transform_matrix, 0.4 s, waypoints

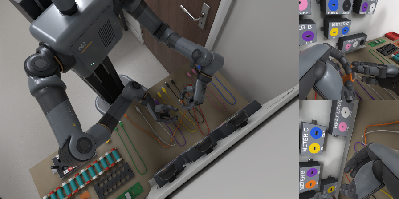R 516 -33 119, 86 51 4, 39 -61 -69, 24, tips 16 27 123, 25 67 124, 6 67 124, -13 40 67. L 514 24 137, -49 -52 -70, -75 67 2, 4, tips 16 -31 107, 25 -57 109, 6 -45 63, -14 -42 56. Base. Camera 586 -228 911, -25 23 -94, 82 57 -8
right matrix: 0.321 0.392 0.862 0.516 -0.608 -0.613 0.505 -0.033 0.726 -0.686 0.041 0.119; gripper: 0.024; thumb: 0.016 0.027 0.123; index: 0.025 0.067 0.124; middle: 0.006 0.067 0.124; ring: -0.013 0.040 0.067
left matrix: -0.450 -0.745 -0.492 0.514 -0.530 0.666 -0.524 0.024 0.718 0.025 -0.695 0.137; gripper: 0.004; thumb: 0.016 -0.031 0.107; index: 0.025 -0.057 0.109; middle: 0.006 -0.045 0.063; ring: -0.014 -0.042 0.056
base: 0.000 0.000 0.000

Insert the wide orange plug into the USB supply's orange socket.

right matrix: 0.162 0.415 0.895 0.524 -0.518 -0.736 0.435 0.066 0.840 -0.534 0.096 0.126; thumb: 0.017 0.026 0.123; index: 0.026 0.067 0.124; middle: 0.006 0.067 0.125
left matrix: 0.080 -0.916 -0.393 0.567 -0.637 0.256 -0.727 0.071 0.767 0.308 -0.563 0.150; gripper: 0.000; thumb: 0.018 -0.041 0.103; index: 0.024 -0.048 0.103; ring: -0.013 -0.042 0.056
